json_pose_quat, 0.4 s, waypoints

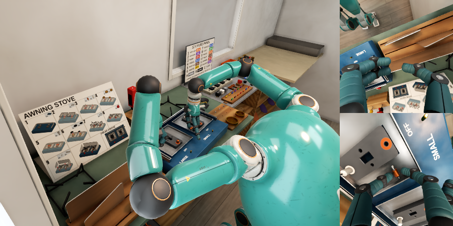R 457 44 82, 1 0 -100, -96 30 -1, 61, tips 0 -17 145, 12 17 146, -12 104 128. L 331 391 224, 0 0 -100, 25 97 0, 20, tips 0 19 129, 12 -18 131, -12 -18 131. Base. Camera -137 725 752, 62 -56 -55, -64 -76 5
{"right": {"position": [0.457, 0.044, 0.082], "rotation": [0.002, -0.593, 0.805, -0.003], "gripper": 0.061, "thumb": [0.000, -0.017, 0.145], "index": [0.012, 0.017, 0.146], "middle": [-0.012, 0.104, 0.128]}, "left": {"position": [0.331, 0.391, 0.224], "rotation": [0.001, 0.127, 0.992, -0.001], "gripper": 0.020, "thumb": [0.000, 0.019, 0.129], "index": [0.012, -0.018, 0.131], "middle": [-0.012, -0.018, 0.131]}, "base": [0.000, 0.000, 0.000]}

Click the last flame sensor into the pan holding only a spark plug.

{"right": {"gripper": 0.052, "thumb": [0.000, -0.011, 0.143], "index": [0.012, 0.012, 0.146], "middle": [-0.012, 0.105, 0.127]}, "left": {"gripper": 0.021, "index": [0.012, -0.019, 0.131], "middle": [-0.012, -0.019, 0.131]}, "base": [0.000, -0.001, 0.001]}
